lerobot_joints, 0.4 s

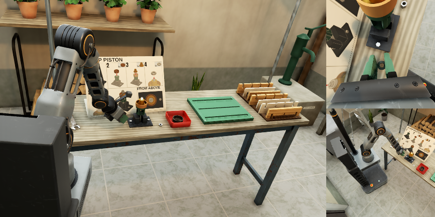R joints 17 28 127 -114 23 -37, 476 -194 54, 41 -49 -77, -77 -64 1, 21. Torso joints 467. Base. Camera -585 -261 778, 85 -10 -52, -4 -99 12
{"j1.pos": 16.5, "j2.pos": 28.4, "j3.pos": 126.9, "j4.pos": -114.2, "j5.pos": 23.1, "j6.pos": -37.1, "grip.pos": 22, "t1.pos": 467.3, "forward.pos": 0.0, "left.pos": 0.0, "turn_left.pos": 0.0}

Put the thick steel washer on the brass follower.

{"j1.pos": 19.6, "j2.pos": 19.0, "j3.pos": 120.3, "j4.pos": -76.0, "j5.pos": 20.9, "j6.pos": -79.4, "grip.pos": 18, "t1.pos": 467.2, "forward.pos": 0.0, "left.pos": 0.0, "turn_left.pos": 0.0}
